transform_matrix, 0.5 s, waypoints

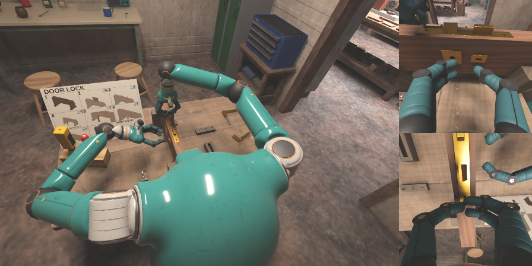R 491 -3 205, -1 0 -100, 1 100 0, 0, tips 0 -10 130, 12 9 131, -12 6 130. L 410 57 149, -1 -91 -42, -100 1 0, 29, tips 0 24 145, 12 -23 146, -12 -23 146. Base. Camera -170 162 856, 58 -31 -75, -35 -93 11
right matrix: -1.000 0.013 -0.013 0.491 0.013 1.000 0.004 -0.003 0.013 0.004 -1.000 0.205; gripper: 0.000; thumb: 0.000 -0.010 0.130; index: 0.012 0.009 0.131; middle: -0.012 0.006 0.130
left matrix: -0.007 -1.000 -0.006 0.410 -0.422 0.008 -0.907 0.057 0.907 -0.004 -0.422 0.149; gripper: 0.029; thumb: 0.000 0.024 0.145; index: 0.012 -0.023 0.146; middle: -0.012 -0.023 0.146
base: 0.000 0.000 0.000

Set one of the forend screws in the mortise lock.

right matrix: -1.000 0.013 -0.014 0.491 0.013 1.000 0.004 -0.003 0.014 0.004 -1.000 0.198; thumb: 0.000 -0.008 0.129; index: 0.012 0.006 0.129
left gripper: 0.030
